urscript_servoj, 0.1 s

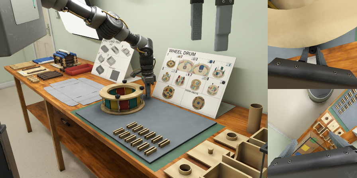R joints 124 32 -123 99 -72 26 153, 540 -285 471, 0 0 -100, 0 100 0, 110. L joints 59 29 -120 19 -44 28 102, 539 537 30, 0 0 -100, -6 100 0, 24. Torso joints 904. Base. Camera 358 -732 552, 7 93 -35, 99 -10 -6
servoj([2.1623, 0.5603, -2.1500, 1.7355, -1.2536, 0.4469, 2.6729]) # right
rq_move(0) # right
servoj([1.0299, 0.5124, -2.0970, 0.3258, -0.7707, 0.4898, 1.7885]) # left
rq_move(200) # left
set_torso([0.904])
set_base([0.000, 0.000, 0.0000])

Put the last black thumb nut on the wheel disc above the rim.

servoj([2.1636, 0.5613, -2.1489, 1.7395, -1.2539, 0.4460, 2.6758]) # right
servoj([1.1097, 0.6755, -1.8485, 0.6211, -0.9361, 0.2187, 1.6967]) # left
rq_move(255) # left
